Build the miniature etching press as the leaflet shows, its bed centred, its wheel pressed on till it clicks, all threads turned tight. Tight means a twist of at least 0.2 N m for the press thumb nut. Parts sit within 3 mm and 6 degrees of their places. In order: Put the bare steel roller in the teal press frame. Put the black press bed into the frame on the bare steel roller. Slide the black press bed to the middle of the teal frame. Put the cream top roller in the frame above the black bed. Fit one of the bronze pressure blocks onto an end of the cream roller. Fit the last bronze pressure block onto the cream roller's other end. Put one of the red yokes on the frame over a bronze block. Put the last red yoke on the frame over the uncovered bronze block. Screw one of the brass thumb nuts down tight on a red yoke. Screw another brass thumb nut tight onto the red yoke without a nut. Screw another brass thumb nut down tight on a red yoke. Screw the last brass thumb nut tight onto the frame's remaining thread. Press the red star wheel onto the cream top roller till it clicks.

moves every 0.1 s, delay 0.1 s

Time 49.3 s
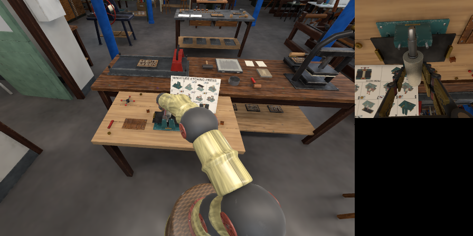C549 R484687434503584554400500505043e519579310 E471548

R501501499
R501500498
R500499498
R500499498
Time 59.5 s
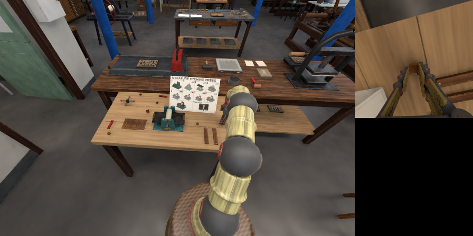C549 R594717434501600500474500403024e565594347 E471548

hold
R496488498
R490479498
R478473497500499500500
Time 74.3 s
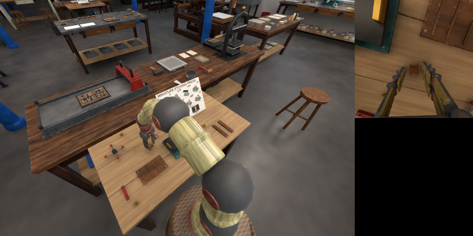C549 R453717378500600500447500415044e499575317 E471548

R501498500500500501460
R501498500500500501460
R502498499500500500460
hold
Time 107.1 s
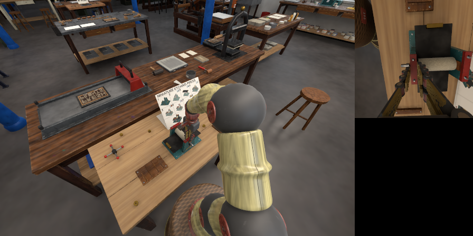C549 R521691376500600500437500577017e533551299 E471548

hold
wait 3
R499498499
hold
hold
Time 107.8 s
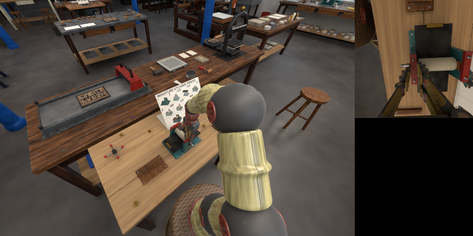C549 R521691376500600500437500577017e533551299 E471548

hold
R501498499500500500511
hold
hold
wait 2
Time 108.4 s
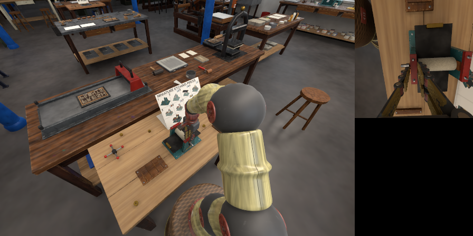C549 R521690376500600500437500577028e533551299 E471548

hold
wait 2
R499489499
R497480501502499500500
R488475507505496501500
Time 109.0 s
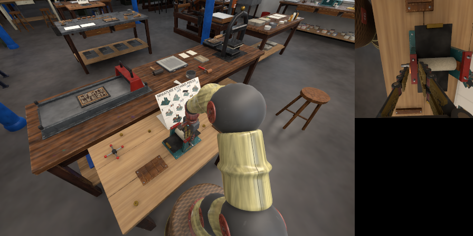C549 R521688376500600501436499577028e533550296 E471548

R478476513508494502500
R468482520512492502500
R462492522514491502515
R458497522514490503500
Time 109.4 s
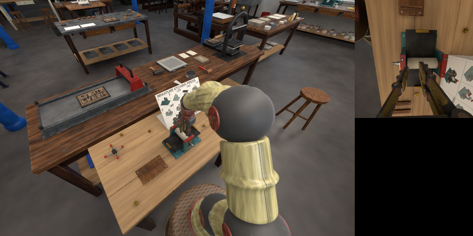C549 R510680383497599515429488570028e531548292 E471548

R457498523514489504500
R456499522514488504500
R454500520513488504500
R453502519512488504500
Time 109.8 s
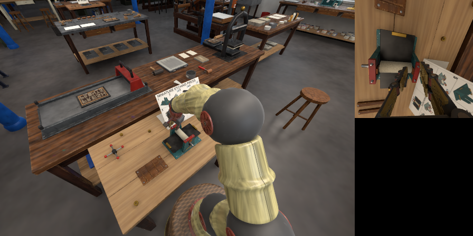C549 R491680393489594533420472553042e527550294 E471548

R453507517510488503500
R453512515508489502500
R452514514506489501500
R452514512504489501500
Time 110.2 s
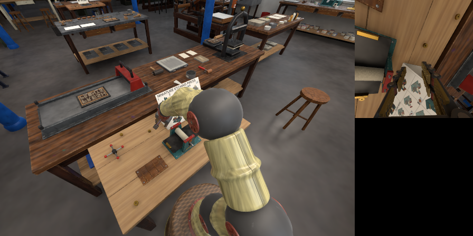C549 R470683400480588542413464535043e519555301 E471548

R453515510503489500500
R453515508501489499500
R452515507499488497500
R452515506497488496500
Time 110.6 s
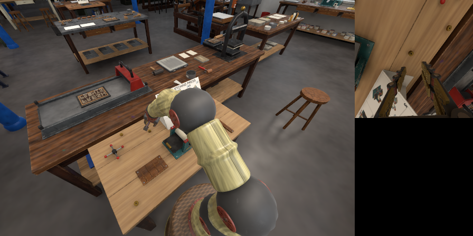C549 R449690405475588540408465519043e508563311 E471548

R453516504495489495500
R452515502494489494500
R452515501493489493500
R453515499492489492500
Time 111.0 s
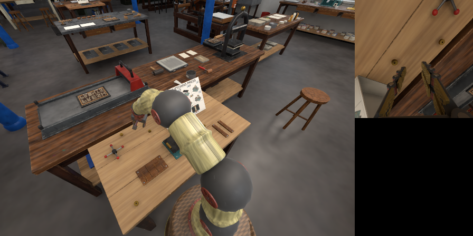C549 R427697406478593529403475506043e493573320 E471548

R454514498491489492500
R455514497490489491500
R457513496490490491500
R461512495491491492500
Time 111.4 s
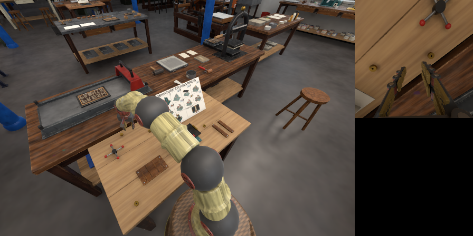C549 R407704405489599512401490492043e477589329 E471548

R466509495492492493500
R476506496494494495500
R485503496497496497500
R494500498499498499500
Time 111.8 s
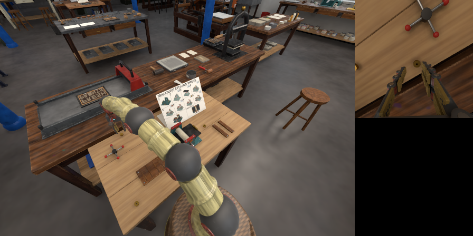C549 R394709403499600500402499482043e467604333 E471548

hold
hold
hold
hold
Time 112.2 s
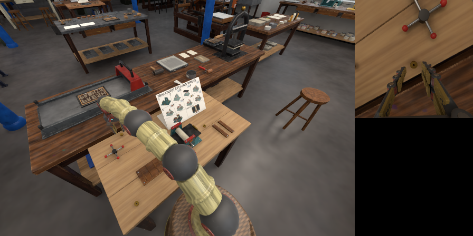C549 R392709403500600500402500481043e466605334 E471548

hold
Re497517503
R503497500
hold
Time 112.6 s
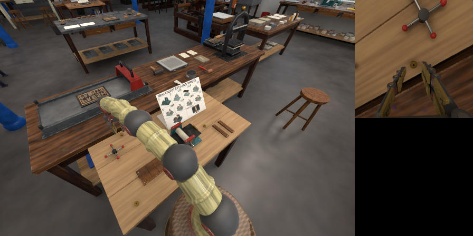C549 R392709403500600500402500481043e466606334 E471548

R502498499
hold
hold
R502506499500498500500
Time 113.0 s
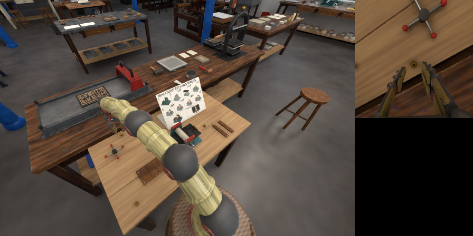C549 R392709403500600500402500481043e466606334 E471548

R502514498500497500500
R502519498499498500500
R501518499500498500500
R502515499
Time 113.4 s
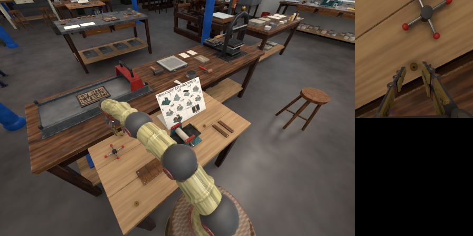C549 R392716403500600499402500478043e465611335 E471548

R502511498
R501504499
hold
hold
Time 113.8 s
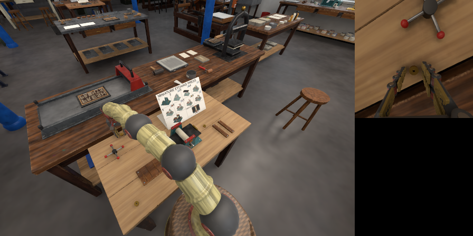C549 R392721403500600500403500477043e464613335 E471548

R502498499
hold
hold
R502497499
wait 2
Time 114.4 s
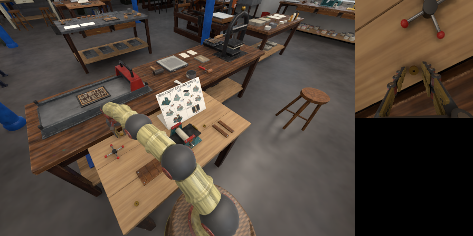C549 R392720403500600500403500477043e464613335 E471548

hold
R502498499500500500460
R502498499500500500460
R502498499500500501460
hold
R502497499500500500500
hold
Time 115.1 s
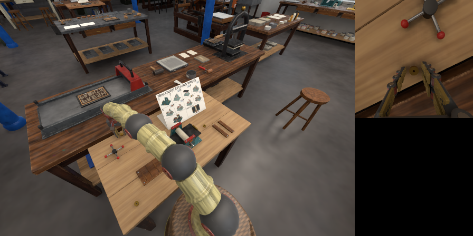C549 R393720402500600500403500477043e465612335 E471548

hold
hold
R502498499
R502498499500500500460
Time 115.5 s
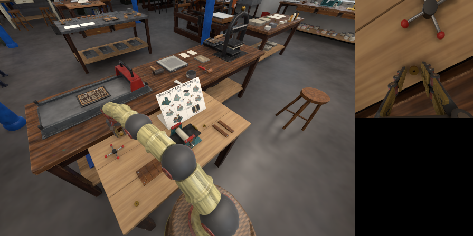C549 R393720402500600500403500477033e465612335 E471548

hold
hold
hold
hold
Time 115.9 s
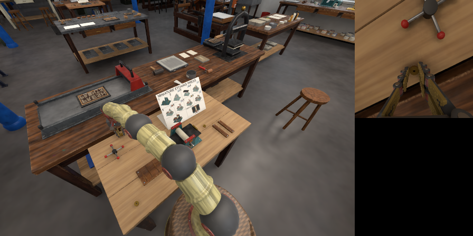C549 R393720402500600500403500477023e465613335 E471548

hold
hold
hold
hold
R505489499500499500500
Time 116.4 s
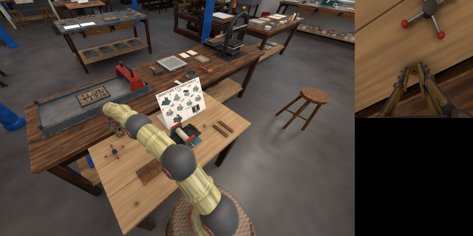C549 R393720402500600500403500477023e465613335 E471548

R511480499500497501500
R524473498500492501500
R538474497500488500500
R546476498500485500500
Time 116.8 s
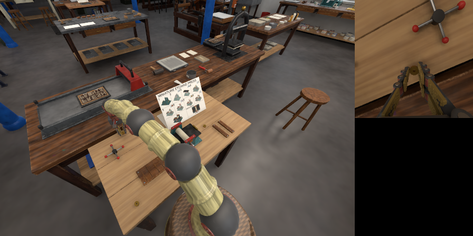C549 R402712402499600500406499467023e472599333 E471548

R550479497499483499500
R552481497499482499500
R552482497500482499500
R552481497500482499500
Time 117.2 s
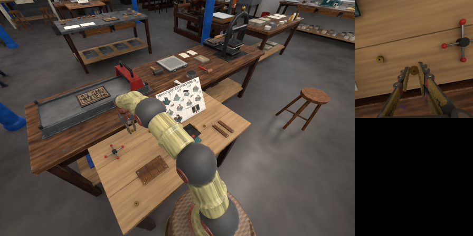C549 R423704401499600500418499443023e484584330 E471548

R552481497500482499500
R552481497499482499500
R552481497499482499500
R552481498500482500500
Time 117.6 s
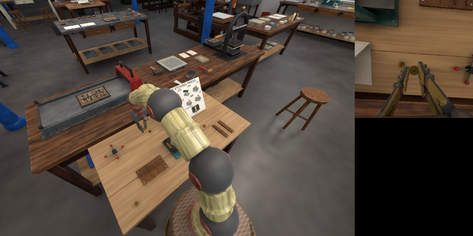C549 R445696400499600500436500423023e497572326 E471548

R553481497500482500500
R553481497500482499500
R552481498500482499500
R552482498500482499500
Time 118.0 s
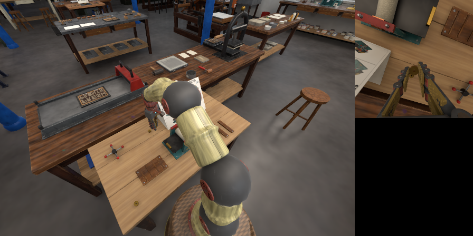C549 R467689399499600500459500409023e509563320 E471548

R552482498500482499500
R548485498499483499500
R543490498499485499500
R533497499500488499500
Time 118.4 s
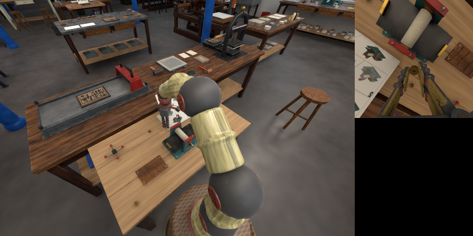C549 R487683399499600500483500401023e519557316 E471548

R522501499500492499500
R511501500
hold
Re499508498
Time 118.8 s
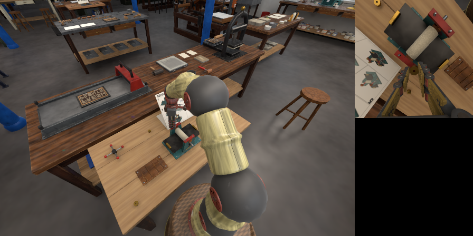C549 R493684399500600500490500400023e521557316 E471548

hold
Re499506499
hold
hold
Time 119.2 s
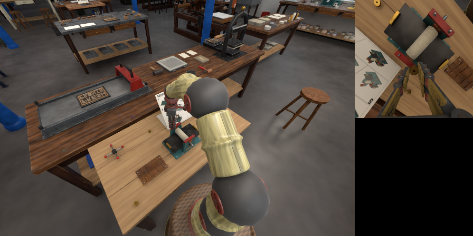C549 R493684399500600500490500400023e521558315 E471548

hold
hold
R500499499
hold
R500499499
R500498499
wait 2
R501501499501500500500
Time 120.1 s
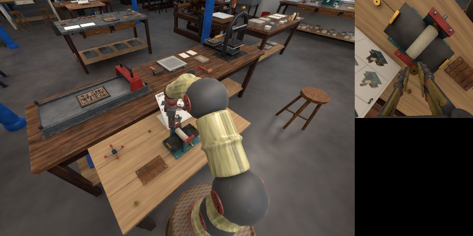C549 R493684399500600500490500400023e521558315 E471548

R501503499
R501504499
R501504499
hold
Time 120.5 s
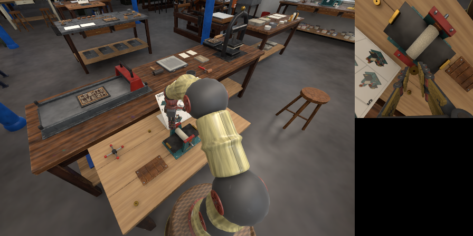C549 R493686399500600500490500400023e521559316 E471548

R500499499
hold
hold
R501499499500522500500
R501499499500544500500
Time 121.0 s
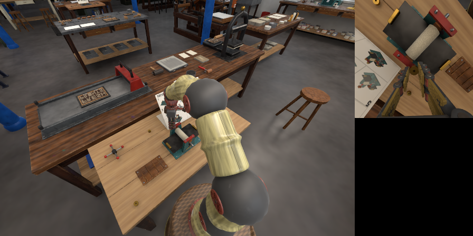C549 R493687399500600500486500401023e521559316 E471548

R501499499500553500500
R501499499500553500500
R500499499501553500500
R500499499501554500500
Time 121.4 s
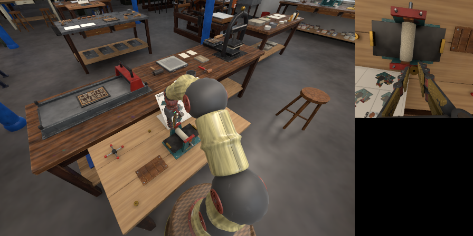C549 R493687399500600500420500440023e521559316 E471548

R500499499500554500500
R500499499500553500500
R500499499501553500500
R500499499501554500500
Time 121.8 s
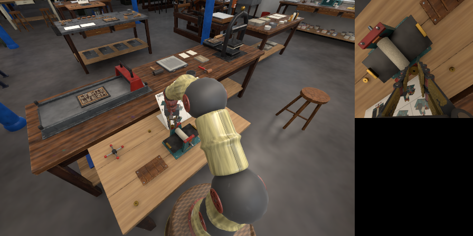C549 R493687399500600500400500506023e520559316 E471548

R500499499500554501500
R500499499500553501500
R500499499501553500500
R500499499501554500500
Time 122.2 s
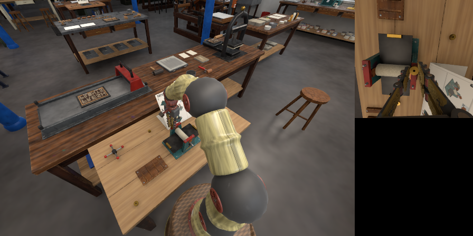C549 R493687398500600500443500582023e520558316 E471548

R500499499501554500500
R500499499500553501500
R500499499501553501500
R500499499501554500500
